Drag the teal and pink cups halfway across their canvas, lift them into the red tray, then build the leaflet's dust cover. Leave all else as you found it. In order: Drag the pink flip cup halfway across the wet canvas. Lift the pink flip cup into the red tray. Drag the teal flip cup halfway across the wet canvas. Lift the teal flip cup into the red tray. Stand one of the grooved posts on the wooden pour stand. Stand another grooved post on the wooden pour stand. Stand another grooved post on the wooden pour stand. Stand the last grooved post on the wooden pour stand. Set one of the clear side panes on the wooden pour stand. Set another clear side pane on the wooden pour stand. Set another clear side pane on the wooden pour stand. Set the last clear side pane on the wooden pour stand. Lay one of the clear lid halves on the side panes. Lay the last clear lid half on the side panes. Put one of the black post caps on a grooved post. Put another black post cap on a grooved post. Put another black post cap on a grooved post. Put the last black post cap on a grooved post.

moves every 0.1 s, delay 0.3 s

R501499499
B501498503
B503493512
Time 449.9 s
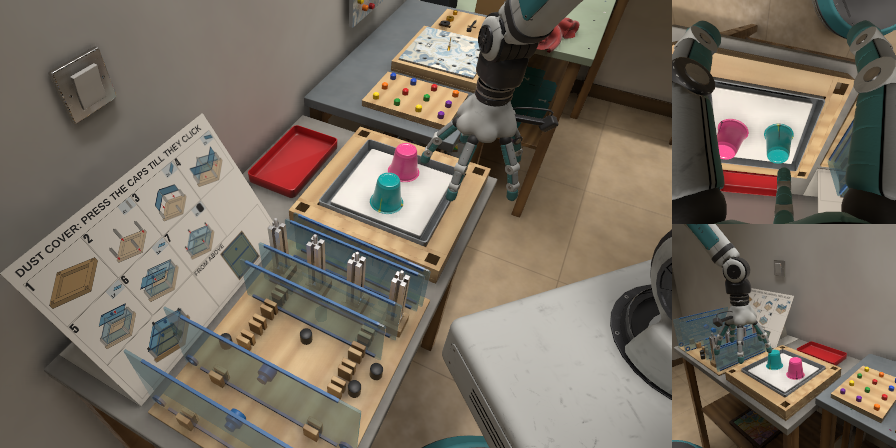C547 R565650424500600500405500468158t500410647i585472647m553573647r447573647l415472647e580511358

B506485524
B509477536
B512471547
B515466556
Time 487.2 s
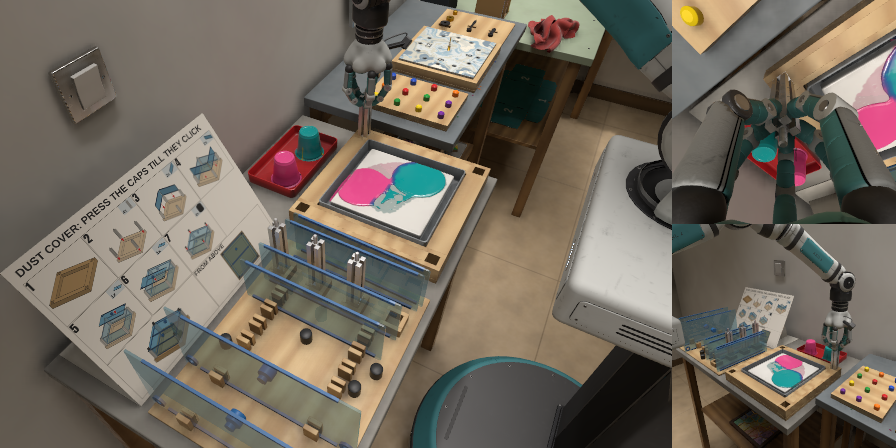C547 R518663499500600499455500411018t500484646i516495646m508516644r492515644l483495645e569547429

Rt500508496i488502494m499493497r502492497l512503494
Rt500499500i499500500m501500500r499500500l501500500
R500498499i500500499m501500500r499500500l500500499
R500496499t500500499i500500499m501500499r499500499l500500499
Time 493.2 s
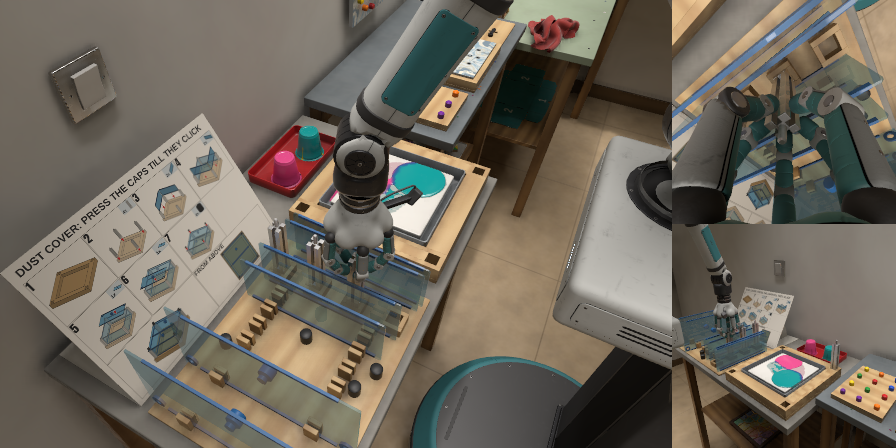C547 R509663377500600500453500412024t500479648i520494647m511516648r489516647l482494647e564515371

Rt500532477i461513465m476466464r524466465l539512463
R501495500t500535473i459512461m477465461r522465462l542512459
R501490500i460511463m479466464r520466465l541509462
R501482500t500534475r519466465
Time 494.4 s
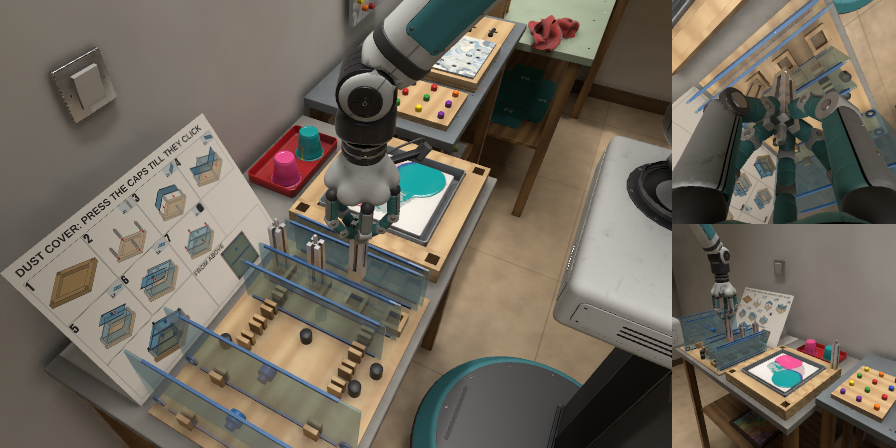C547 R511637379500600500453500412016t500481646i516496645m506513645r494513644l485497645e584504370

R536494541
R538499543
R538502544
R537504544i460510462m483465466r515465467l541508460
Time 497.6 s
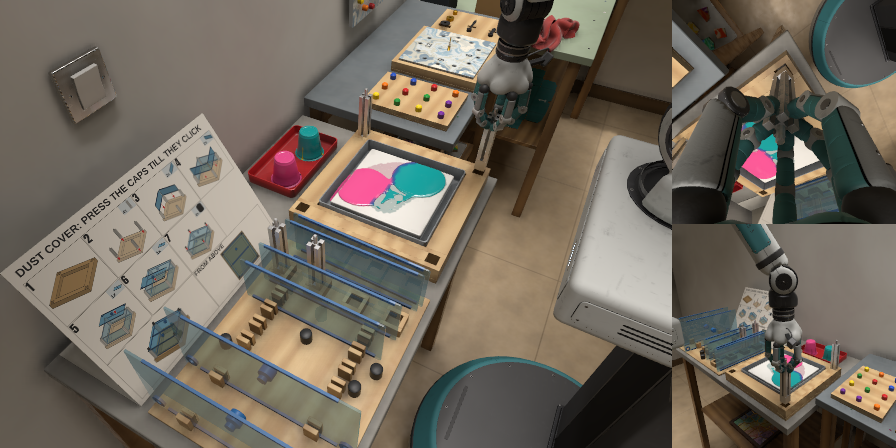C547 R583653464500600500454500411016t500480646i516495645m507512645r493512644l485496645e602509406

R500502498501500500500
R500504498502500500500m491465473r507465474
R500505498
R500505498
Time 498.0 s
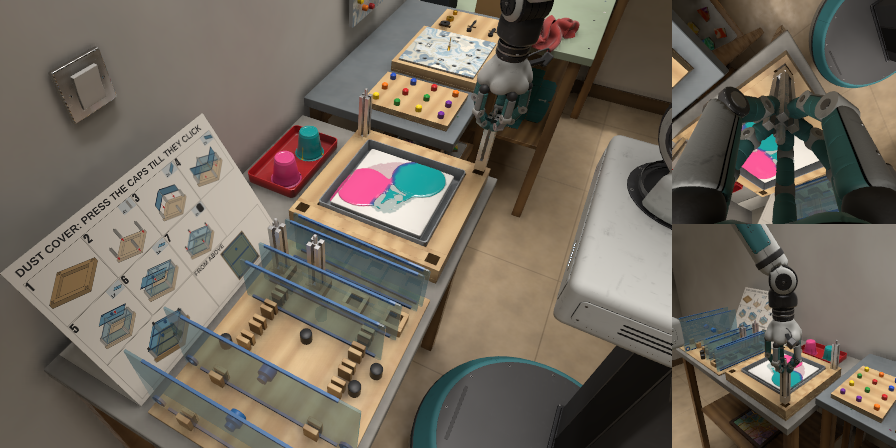C547 R582654464500600501454501411016t500480646i516495645m507512645r493512644l485496645e602509406

R501505499t500536471m492465473
R501505500
R501505500m493466474r506465475
R501505499
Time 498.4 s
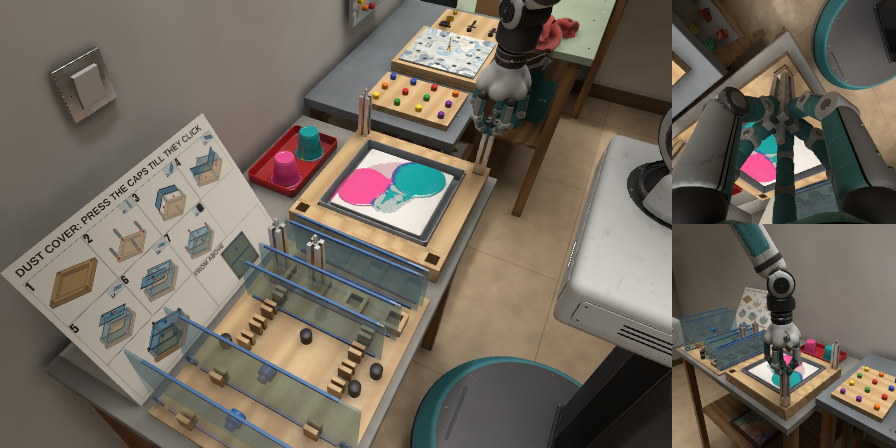C547 R582656464500600502454502411016t500480646i516495645m507512645r493512645l485496645e601510407

R501505499
R500505499
R500505499
R501505499i459510460m494466475r505466475l543506458
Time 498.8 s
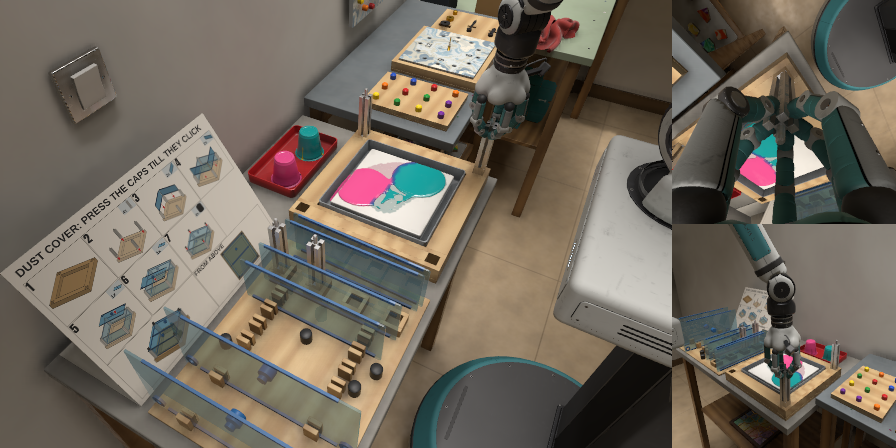C547 R582659464500600502454502411016t500480646i516495645m507512645r493512645l485496645e601511409

R501505500
R501504500
R500504499
R500505499
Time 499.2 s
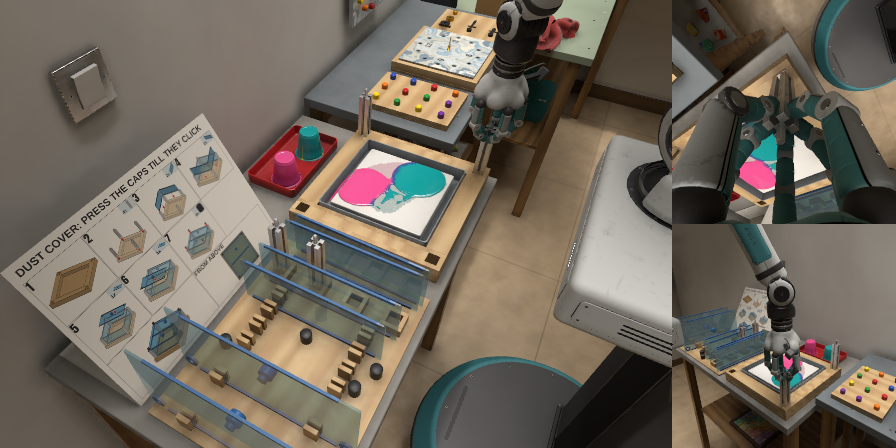C547 R582661464500600502454502411016t500480646i516495645m507512645r493512645l485495645e600512411

hold
R501501499i459509460m495466475r505466476
hold
hold
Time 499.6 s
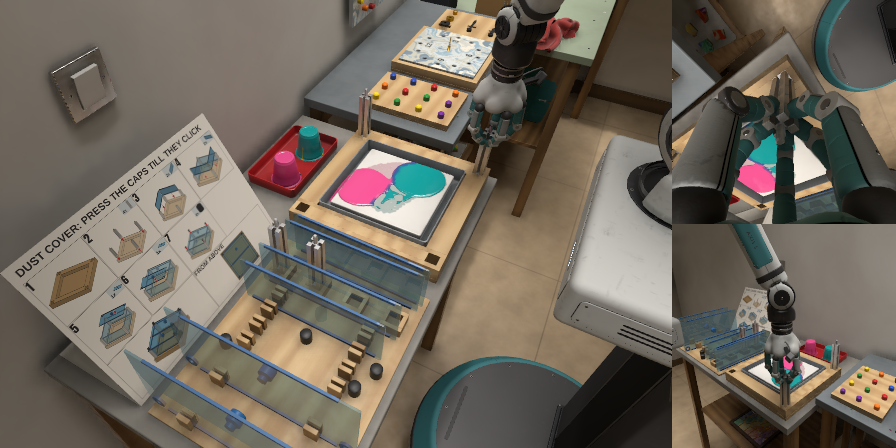C547 R582663464500600502454502411016t500480646i516495645m507512645r493512645l485495645e599513413

Rt500534474i462510466m492469477r507469478l540508463
R501499500t500517491i480504488m495486492r505486492l521503487
Rt500499500i499500500m500499500r500499500l501500500
Ri500499500m501500500r499500500l500499500
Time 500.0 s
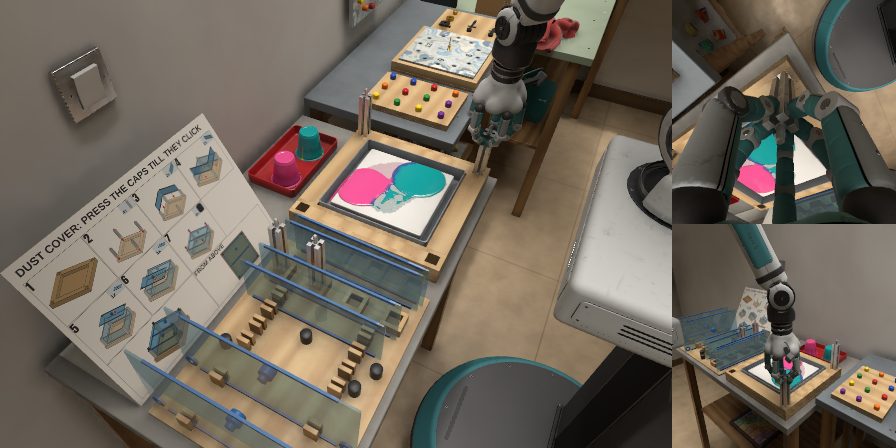C547 R582663464500600502454502411016t500480646i516495645m507512645r493512645l485496645e600513413

R501497499i500500499m501500500r499500500
R501493499t500501499i500500499m501500499r499500499l500500499
R500483499t500500499i501500499m502501499r499501499l500500499
R499473498t500496499i505498500m505505500r495505500l495498499
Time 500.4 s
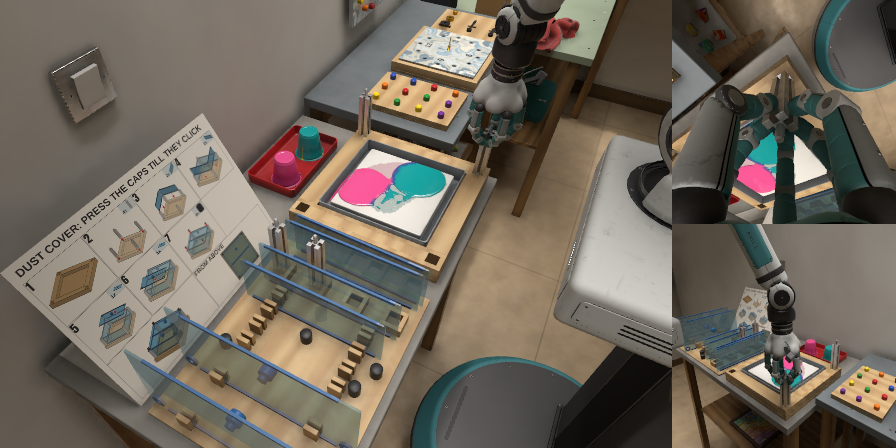C547 R582662464500600502454502411020t500477647i519495646m508514646r492514645l482495646e600513412

R495468494t500491499i510496500m510512500r490511500l489496499
R488469489t500488500i512495501m510513501r489512501l486495500
R478477481t500490500i511496501m509511501r491511501l488496501
R470487474t500495500m505506501
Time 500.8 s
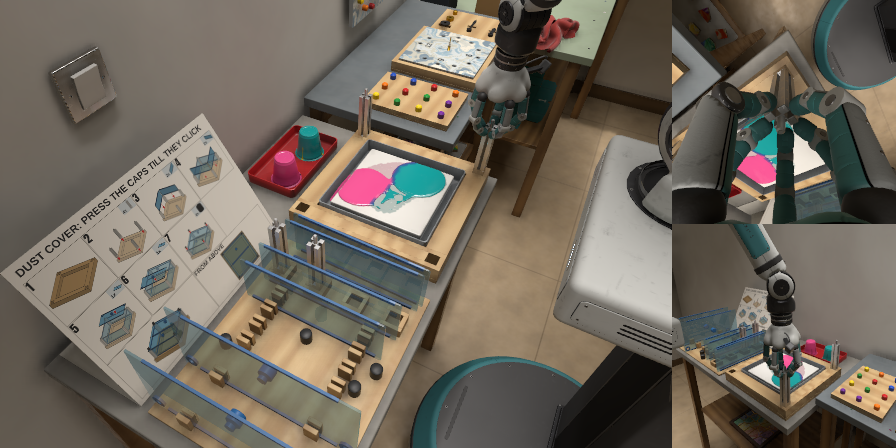C547 R581651462500600502454502411037t500470646i525492645m514521645r486520645l475492645e602508405

R464495468t500500501r498503501
R460500466r499501501
R459502464t500501500
R459502464499500501500
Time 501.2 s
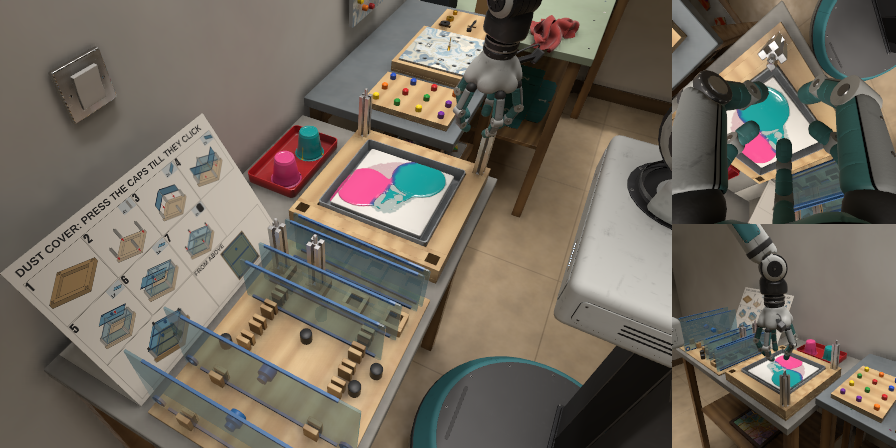C547 R569646453501600502454502411056t500463646i534489646m521529646r479529646l466489646e600504395

R459502464
R459502464
R459502464
R459502465499500501500
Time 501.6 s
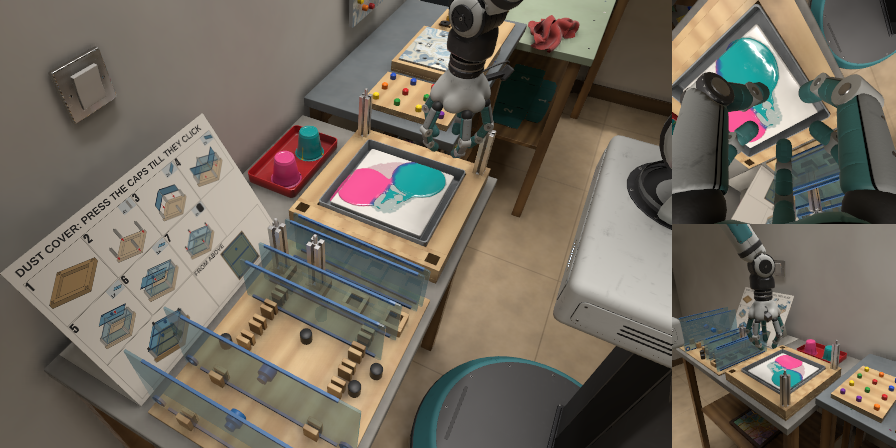C547 R552647437501600502454502411055t500464646i534489646m521529646r479529647l466489646e593504390

R459502465
R459503465
R459502464
R459502465499501501500
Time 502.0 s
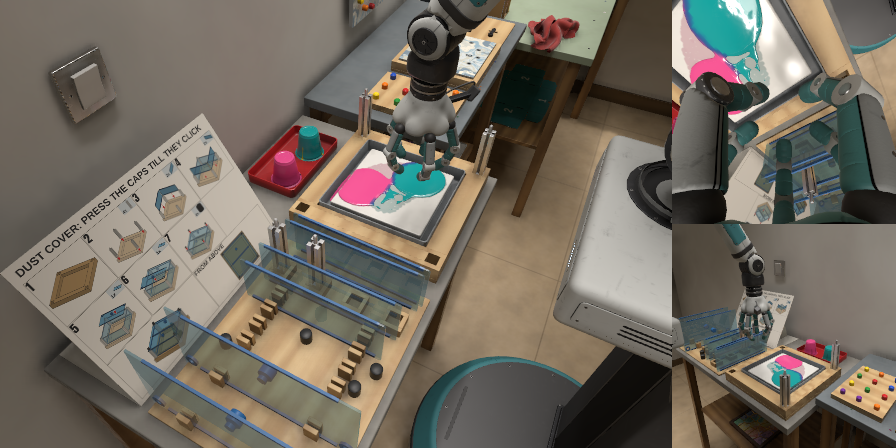C547 R532649420501600502454502411056t500464646i534489646m521529646r479529647l466489646e586506386

R459502465
R459502465498500501500
R459501465
R460501466
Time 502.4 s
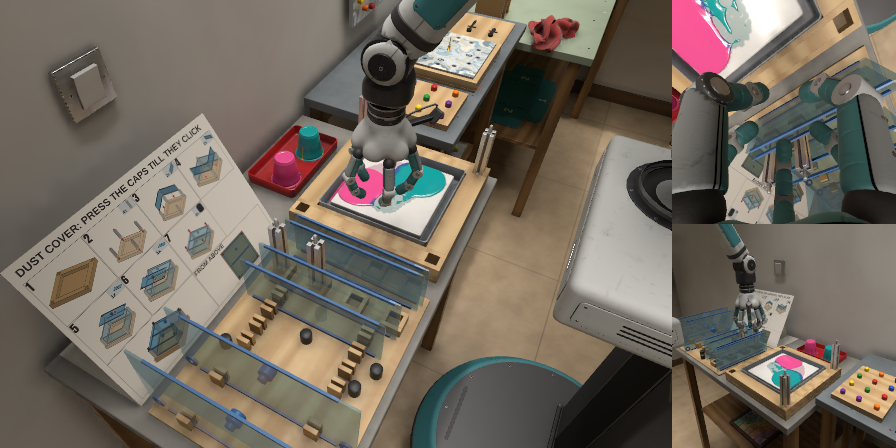C547 R516650407500600502453502412056t500464646i534489646m521529646r479529647l466489646e576509382

R464502469
R470501473
R479500481
R487500489
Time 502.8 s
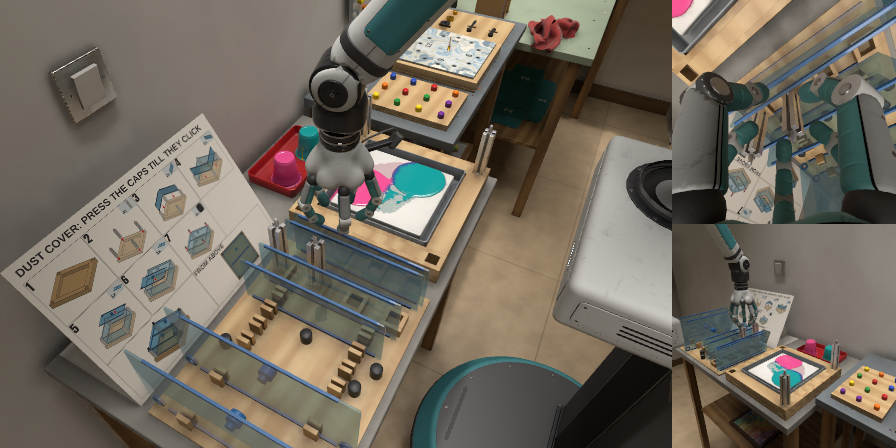C547 R497651391500600500453501412056t500464646i534489646m521529646r479529647l466489646e566514377

R495499496
R500499499
hold
hold
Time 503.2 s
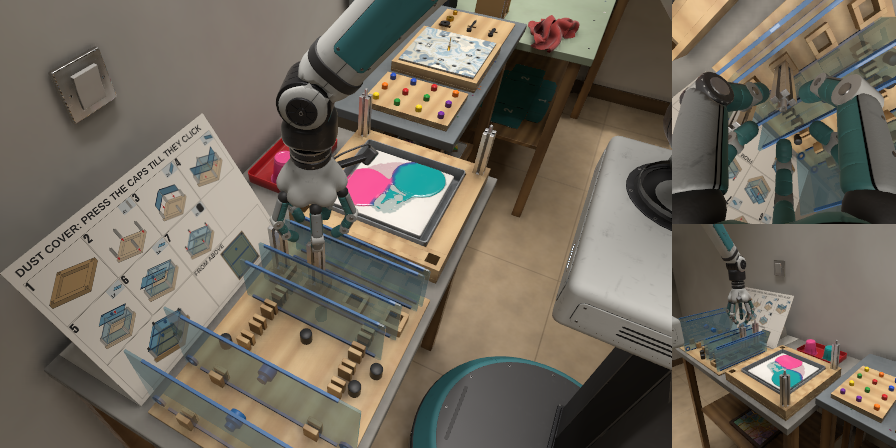C547 R491651386500600500453500412056t500464646i534489646m521529646r479529647l466489646e563516374

hold
hold
R502499502
hold
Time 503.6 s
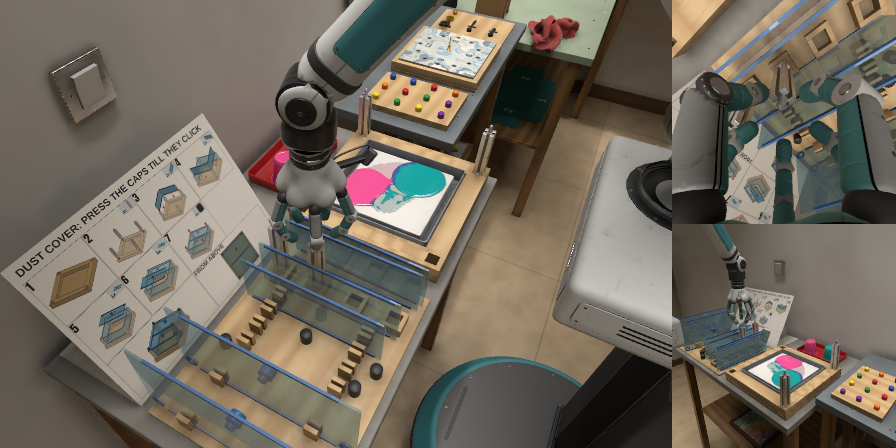C547 R491651386500600500453500412056t500464646i534489646m521529646r479529647l466489646e563516374

hold
hold
R502505500t500503500i497501500m499498500r502497500l502500500
R502512500t500504500i496501500m498496500r503496500l504501500
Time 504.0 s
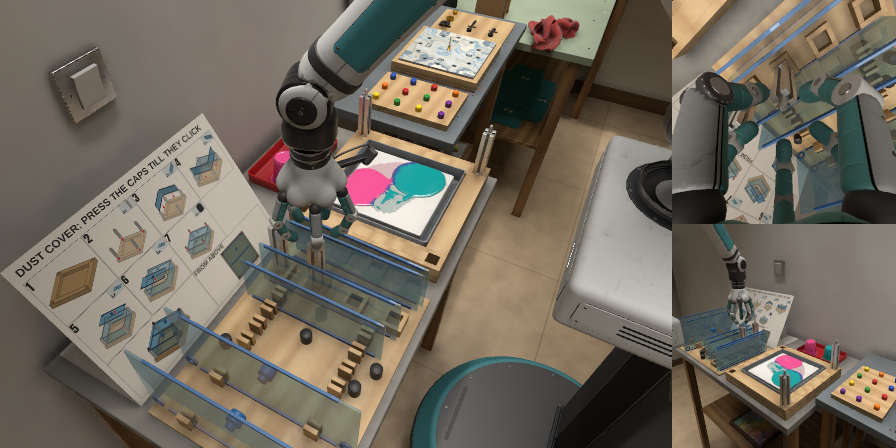C547 R492651387500600500453500412056t500464646i534489646m521529646r479529647l466489646e563516375

R502520501t500504500i496501500r503496500
R501523501t500504500i496501500m497497500r503496500l504501500
R501521501t500504500i496502500m497497500r503496500l504501500
R501515500t500504500i496502500m497497500r503496500
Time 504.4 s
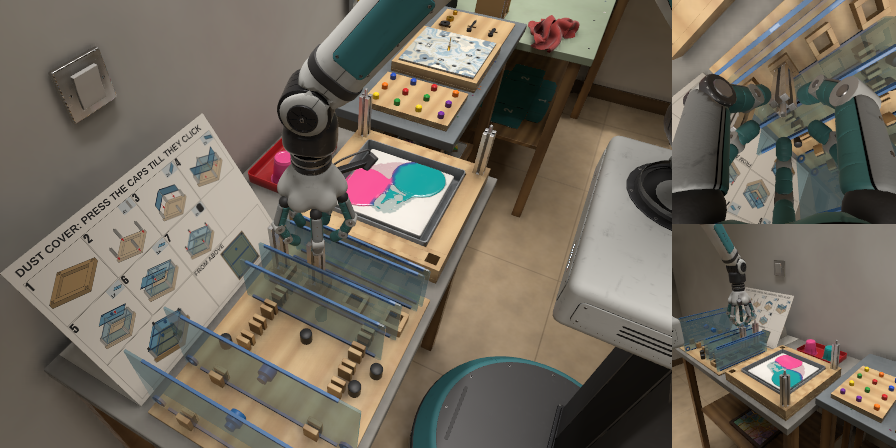C547 R492656387500600500453500412048t500468646i531490646m519526646r481526647l469490646e560518375

R502507500t500504500i496502500m498496500r503496500l504501500
R502502500t500504500i495501500m498496500r503496500l504501500
Rt500504500i495501500m498496500r503496500l504501500
Rt500504500i495501500m497496500r503495500l504502500
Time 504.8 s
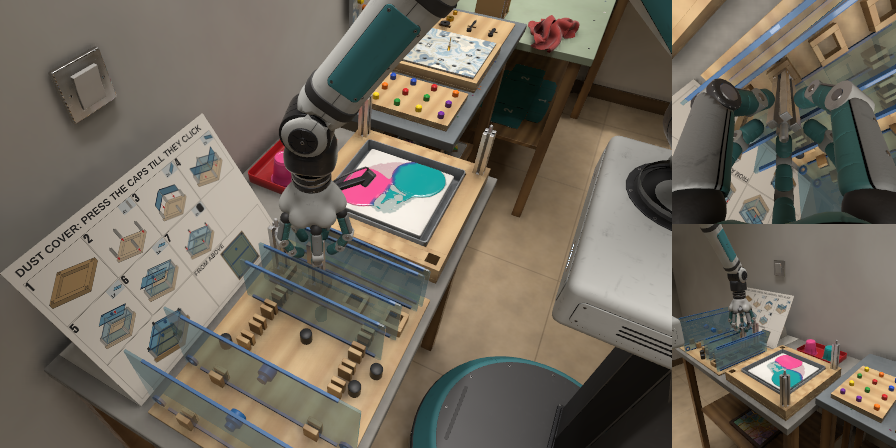C547 R492663387500600500453500412037t500474646i526492647m516522646r485521647l474491646e556522376

Rt500504500i495502500m497496500r503495499l504502500
Rt500504500i495502500m497496500r504495499l504502500
Rt500504500i495502500m497496500r502498500l504501500
Rt500499500i499500500m497496500r501500500l504501500
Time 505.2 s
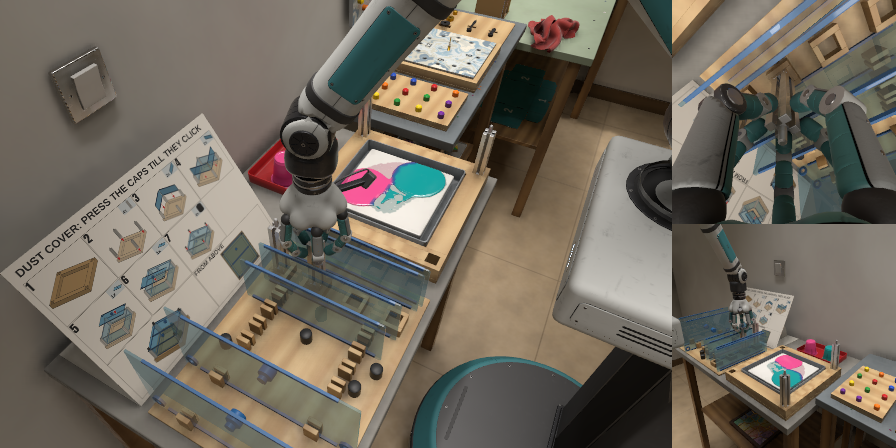C547 R492664387500600500453500412027t500478646i521493647m513518647r488516647l478493646e556522376

Rm500500499r500500499l504501500
Rt500507497i490503495m495492495r506491495l508502496
Rt500521489i474509483m485479484r515478483l522507485
Rt500528483i465512473m480472475r521471474l532510475
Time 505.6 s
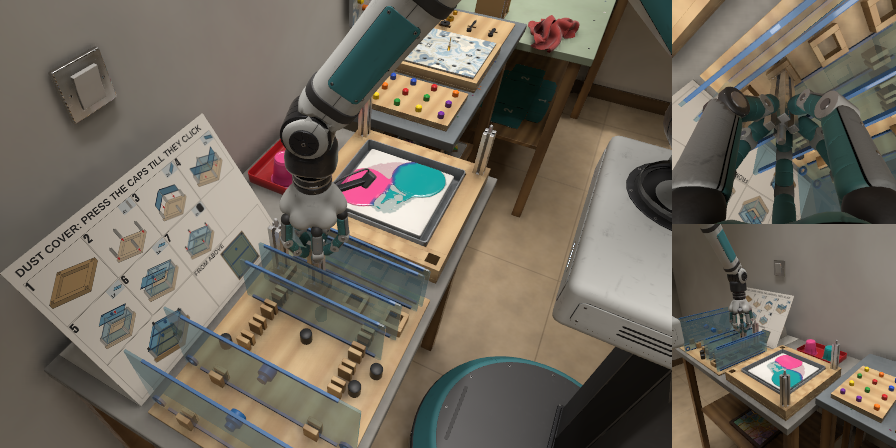C547 R492664387500600500453500412025t500478647i519494647m511516647r489516647l481494647e556522376

Ri467509474m483474478r518473476l530508477
Ri468508475m486475479r515474478l530507478
hold
R501498500m487474480r514473478
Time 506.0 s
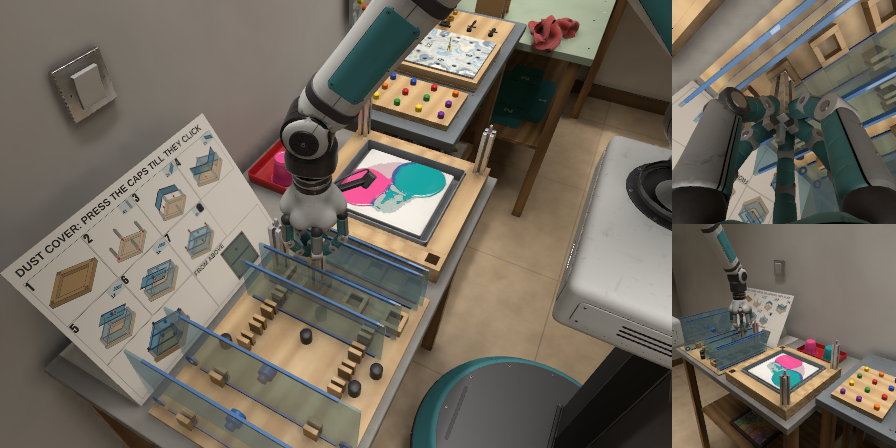C547 R492664387500600500453500412017t500480646i516497646m507513644r494513645l483496645e556522376

R501495500
R501491500
R501483501t500527483i467507476m488474480l530506478
R501473501
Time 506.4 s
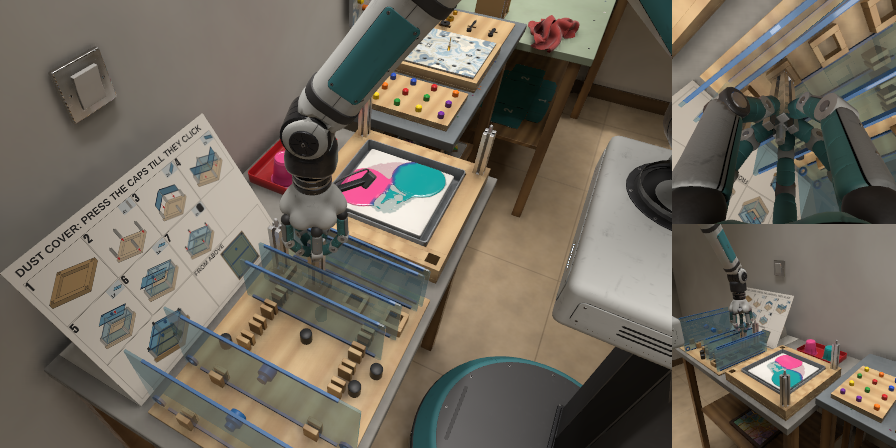C547 R492663387500600500453500412017t500480646i516496646m507513645r494513645l484496645e556522376

R501462501t500530479i464508470m486471476r515470474l534507473
R501454503t500533475i460509464m484468471r517468469l537509468
R500451510t500536472i458510459m482466466r519465464l540510463
R498452518t500535473m483466467r519465465
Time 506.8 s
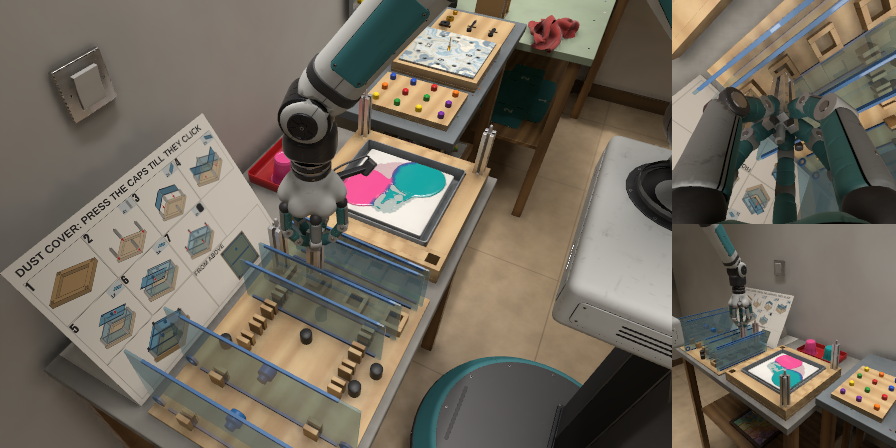C547 R492653387500600500453500412016t500480646i516496646m507513645r494512645l484495645e562516375

R495461529
R493472538r518465465
R492485546
R491497550501500500500
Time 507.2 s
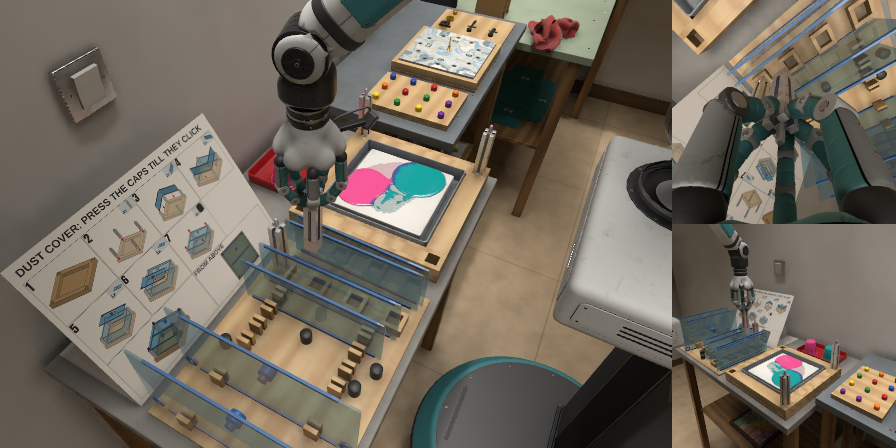C547 R490632396500600500453500412016t500480646i516496646m507513644r494512644l484496645e571511376

R491509550i458510459m484466468r517465466
R492518548
R493527543501499500500
R494534537
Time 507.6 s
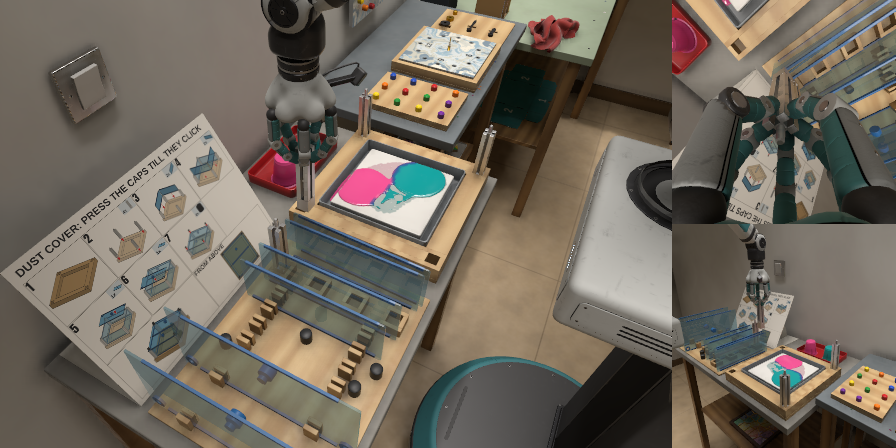C547 R486633417500600500453500412016t500480646i516496646m507513644r494512644l484496645e567515384

R496535528501500500500m485466469r517465467
R498532521
R499523512
R500514506t500535472m486466469r516465467l540510462
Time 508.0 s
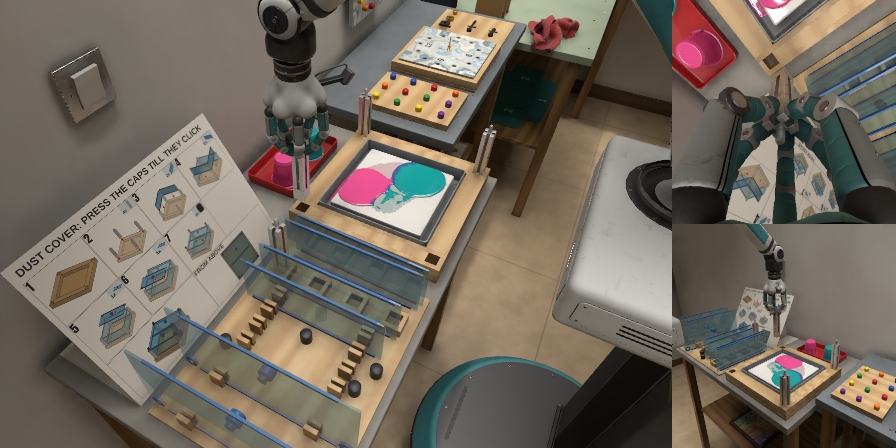C547 R483645430501600501454501411016t500480646i516496646m507513644r494512645l484496645e559525393

R501506502
Ri457510458m487466470r515465468
hold
Ri458510459m487466471
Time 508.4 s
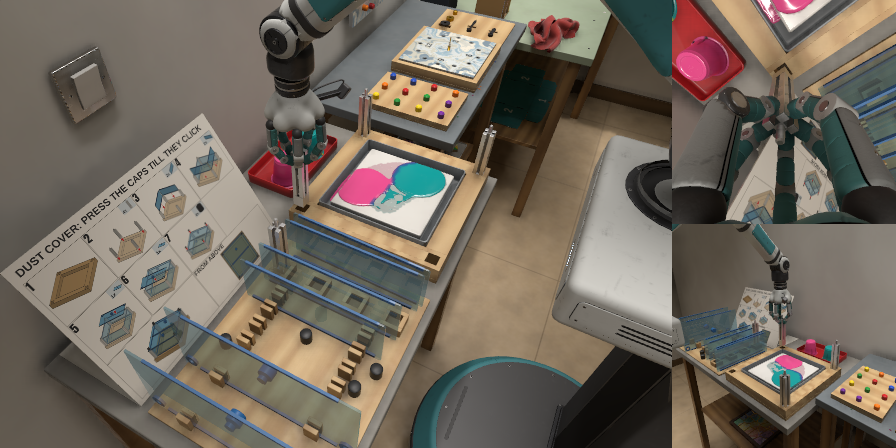C547 R482653434501600501454501411016t500480646i516496646m507513644r494512645l484496645e555529396

hold
R501501500
R501503500501499499500
R501505500i457509459m488466472r514465469
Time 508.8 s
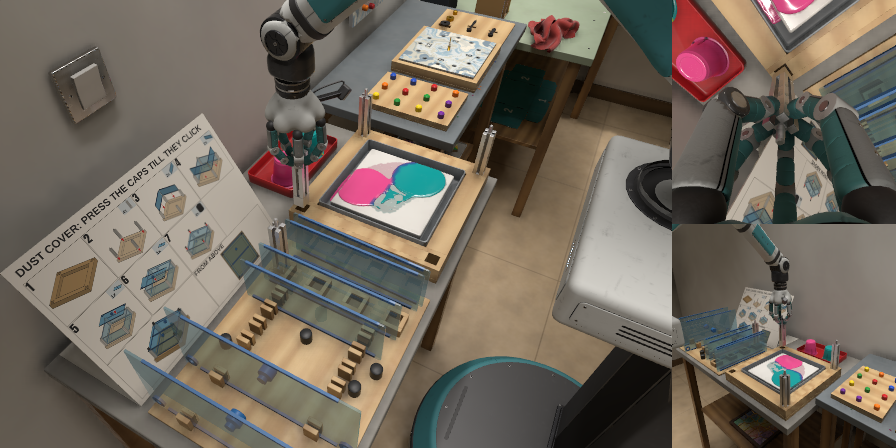C547 R482653434500600501454501411016t500480646i516496646m507513644r494512645l484496645e555529396

R501505500
R502505500
R502504500500500500500
R502504500m489466472r513465470l540509461
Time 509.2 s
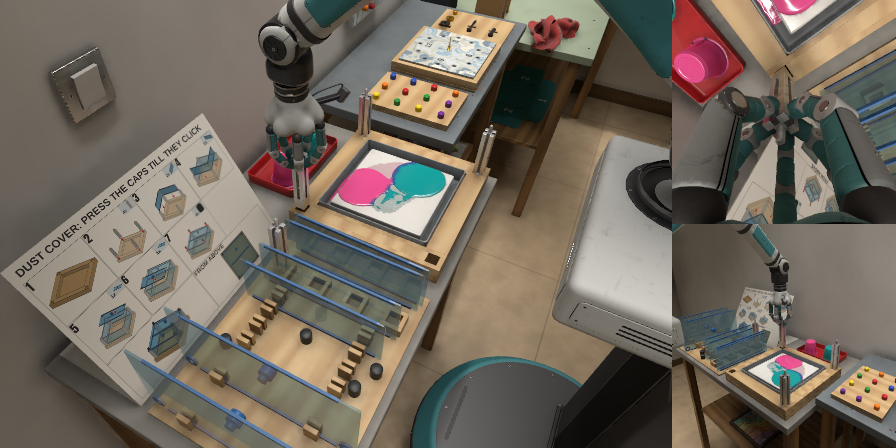C547 R482655434502600502455503411016t500480646i516496646m507512644r494512645l484496645e554531396

R501505500
R501505501m490466473r512465470
R501505501
R502504501
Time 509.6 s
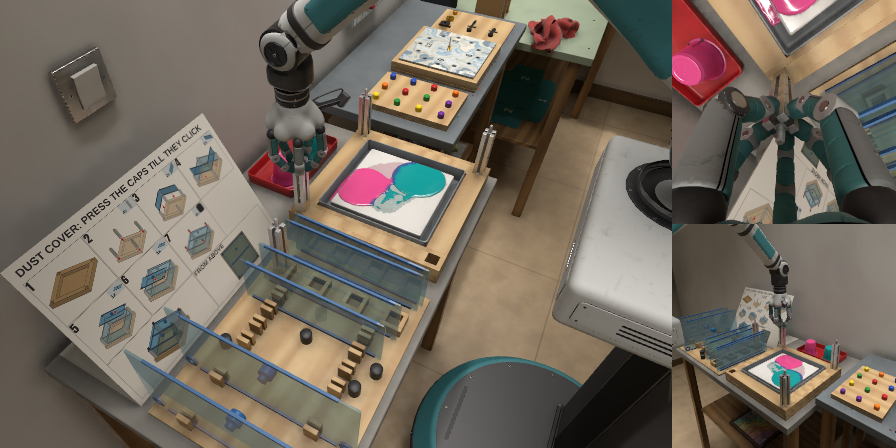C547 R482658433502600502455503411016t500480646i516496646m507512644r494512645l484495645e553532396

R502504500
R501505500t500536471m491466474r511465471l541510461
R501505500
R501504501t500535473i458508462m493467477r509466474l539509464
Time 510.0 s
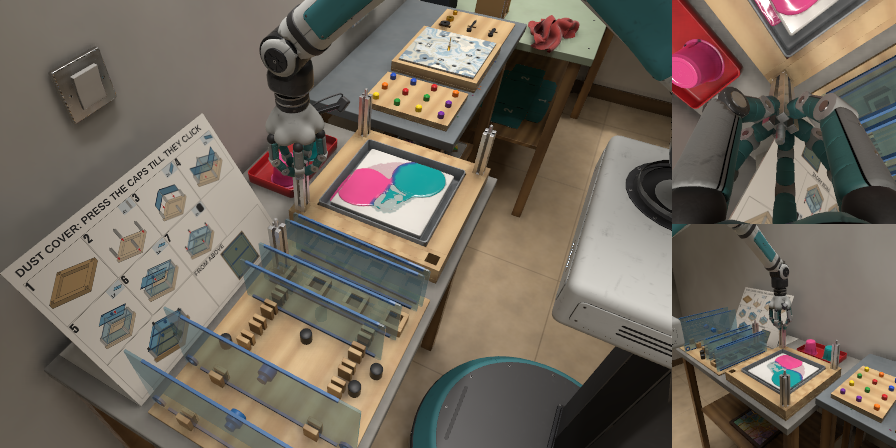C547 R482660434502600502455503411016t500480646i516496646m507512644r494512645l484495645e553533397

R501504501t500530479i463506470m499472484r504471482l534507472
R501504501t500528481i466505474m501475487r502474485l532506475
Ri464506472
R502500500
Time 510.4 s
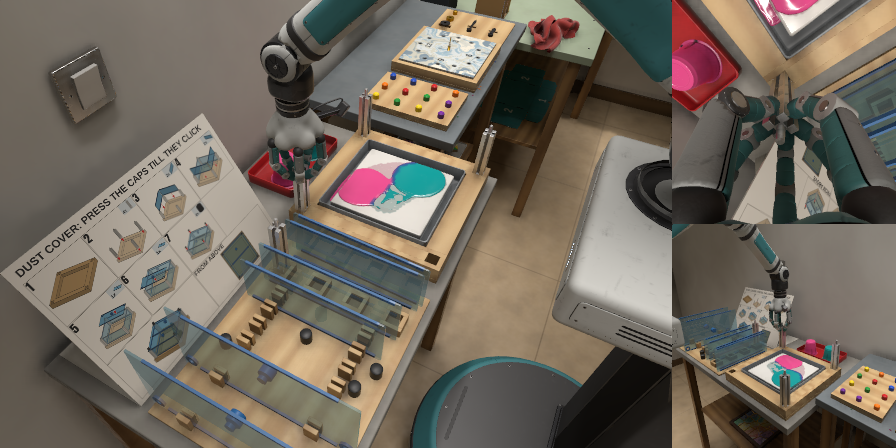C547 R482662434502600502455503411016t500480646i516496646m508512645r493512645l484495645e552534397

Rr502474485
Rt500532477i461507466m497472483r505470480l536507470
Rt500519489i476505484m494486492r503482490l522505486
R501499500t500502499i497500499m500498499r500498499l502501499
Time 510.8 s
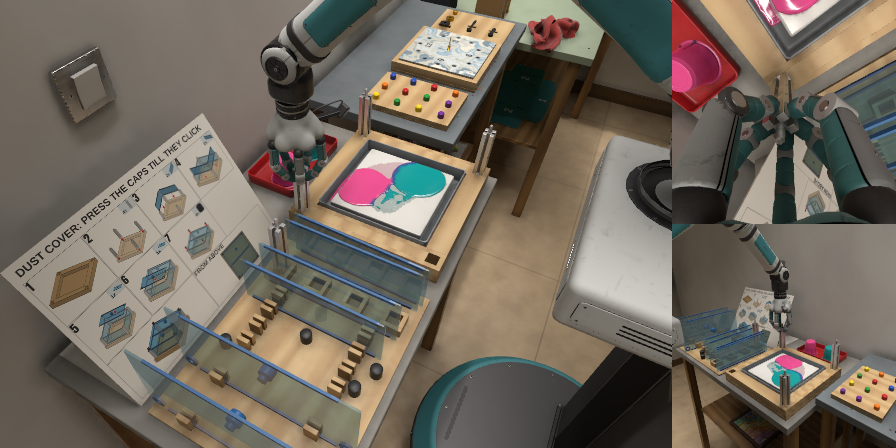C547 R482663434502600502455503411017t500480646i516496646m508512645r493512645l484495645e551535397

Rt500499500i501500500m501500500r500501500l499500500
Rm501500500
R502498501t500500499i500500499r499500499l500500499
R502495501t500500499i500499499m501500499
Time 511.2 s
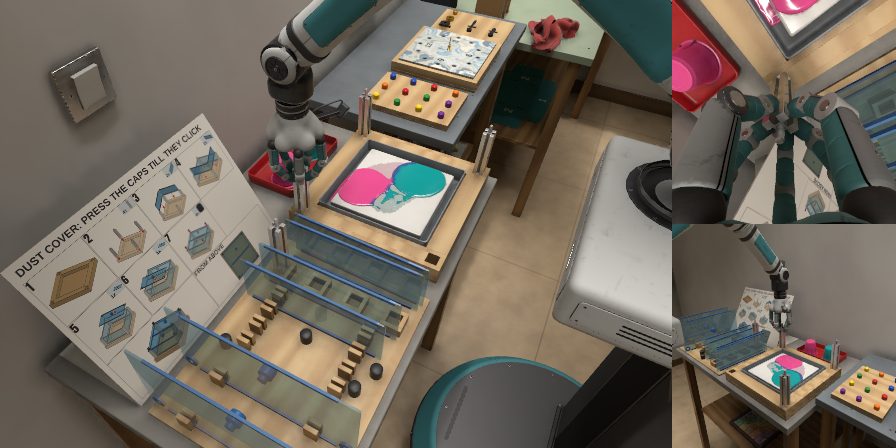C547 R482663433502600502455503411020t500478647i517495647m508514645r493513645l482495646e552535397

R502488500t500497500i503498500m504503500r496503500l497498500
R501477499t500492500i510496500m509510501r491510501l491496501
R500469496t500489499i513495500m511512501r489512501l487495501
R499468489t500489500i513495500m509512501r490512501l487496501
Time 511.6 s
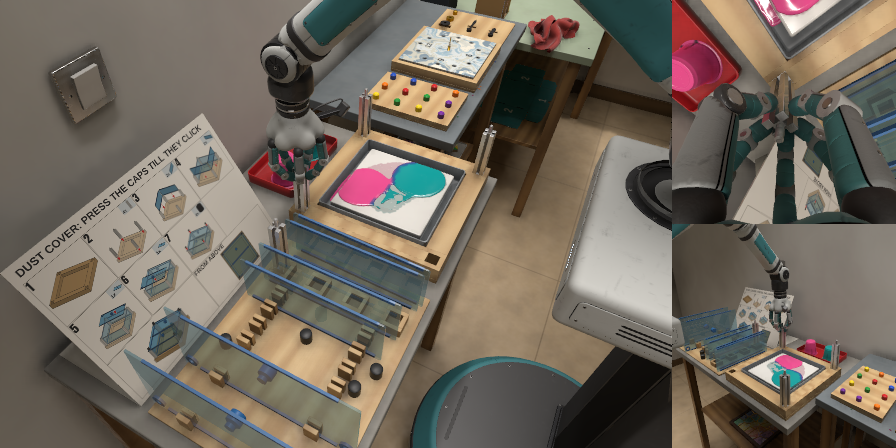C547 R482661434502600502455503411023t500476647i519495646m509515645r491515645l481494645e552533397

R496475478t500494500l492497501
R493486465499501500500t500499501r497504501
R491496455499501501500t500501500
R490503449
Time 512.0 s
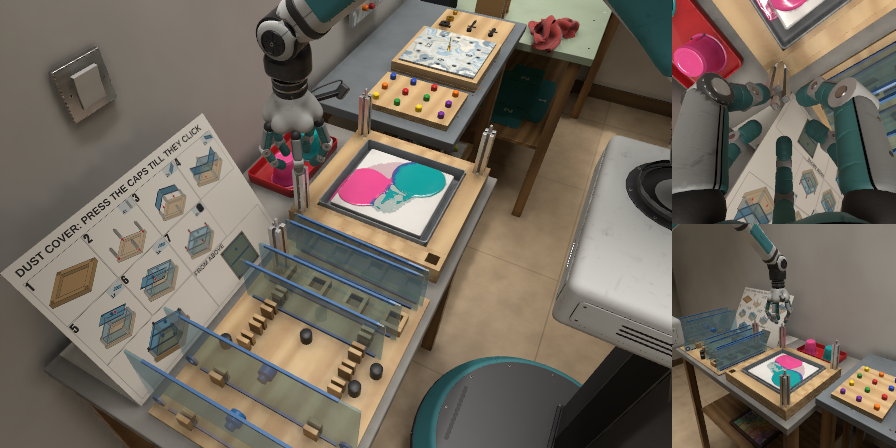C547 R481649429501600502454503411054t500463646i533489646m520528646r480528646l467489646e556527393

R491506449499500501500
R492506454498500501500
R493504464
R496503476
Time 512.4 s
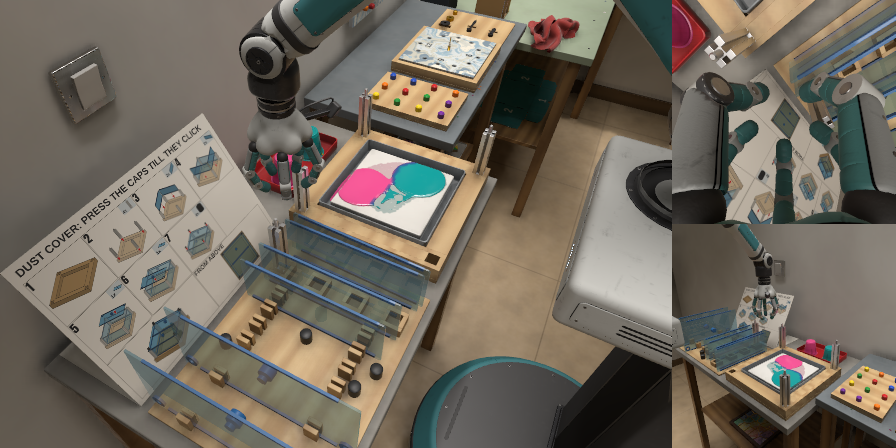C547 R477650408501600502454502411056t500464646i535489646m521529646r479529647l466489647e555525384

R498501487
R500500495
R501499499
hold
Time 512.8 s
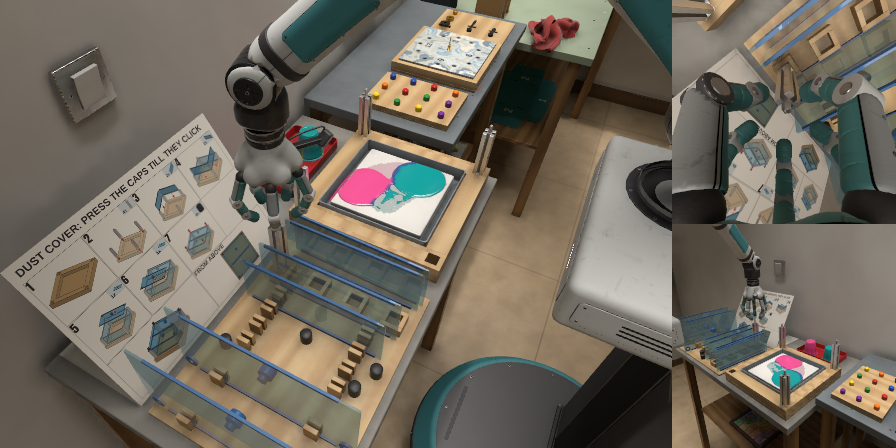C547 R474651396500600500454500411056t500464646i535489646m521529646r479529647l466489647e553525379

hold
R502505501t500503500i498501500m499498500r502497500l503501500
R502512501t500505500i496501500m498496500r503496500l505502500
R502520500500501500500m498496500r503496500l505502500
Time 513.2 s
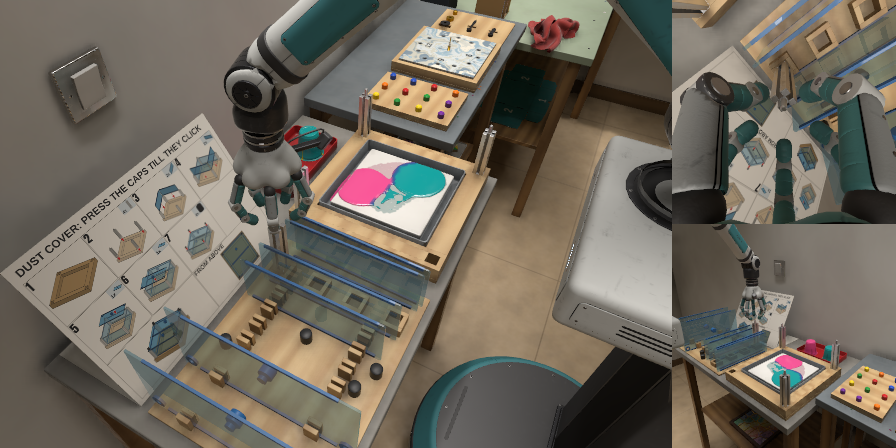C547 R474651396500600500454500411055t500465646i535489646m521529646r479529647l466489647e553525379

R501523500t500505500i496501500m497496500r503496500l505502500
R501521500t500505500i496502500m497496500r503496500l505502500
R501515501t500505500i496502500m497496500r503496500l505502500
R502507501t500505500i496501500m497496500r503496500l506502500
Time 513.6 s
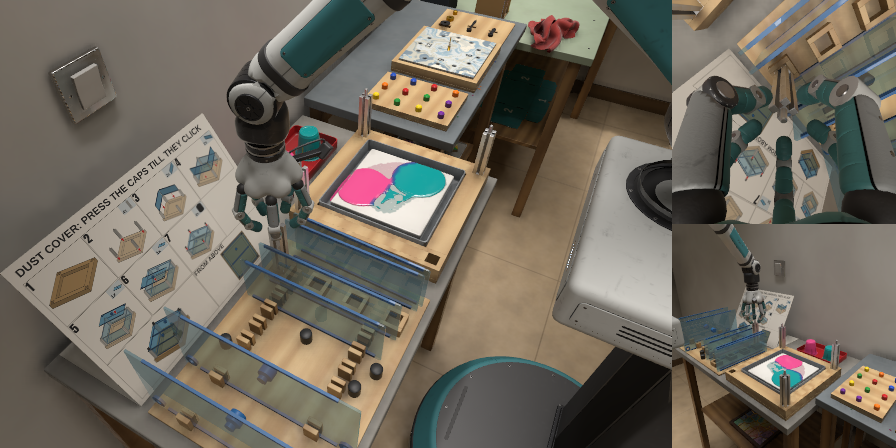C547 R474660396500600500453500412044t500471646i530490646m518525646r482524647l472491647e550529380

Rt500505500i496501500m497496500r503496500l506502500
R502499500t500505500i496501500m497496500r503496500l506502500
Rt500505500i496501500m497496500r503495499l506502499
R501499500t500505500i496501500m497496500r503495499l506502499
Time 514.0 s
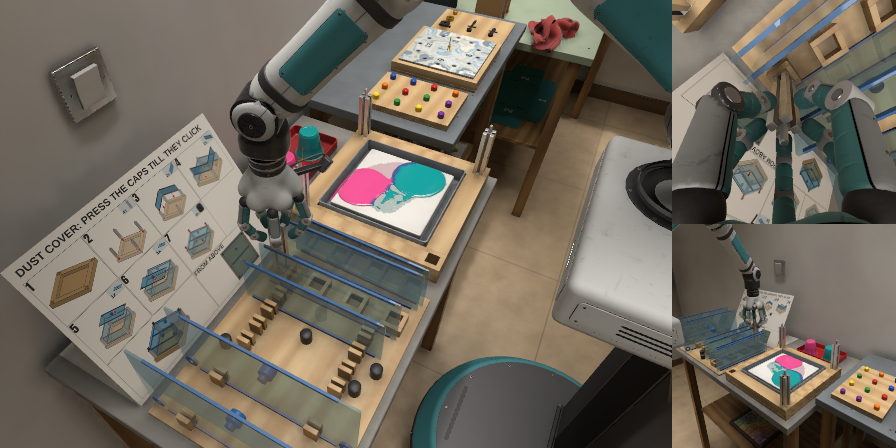C547 R474663396500600500453500412033t500476647i526491646m515521647r485520647l478493647e548531380

Rt500503500i496502500m497496500r503496500l506502500
Rt500499500i496502500m500500499r499500500l501500500
Ri496502500m500500499r499500499l500500499
Rt500500499i498501500r499500499
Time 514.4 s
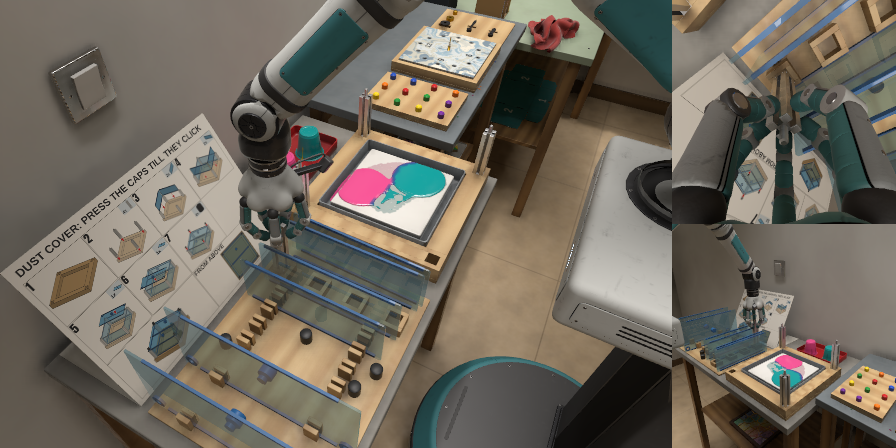C547 R474663396500600500453500412025t500480647i521493647m512517647r489517647l483495648e548531380

Rt500515492i483505490m488484490r512483489l521507488
Rt500526484i469510477m480472477r521471476l535511474
R501495500t500526484i468510475m481472476r520471475l536511473
R501491500m485474479r514472478l534509474
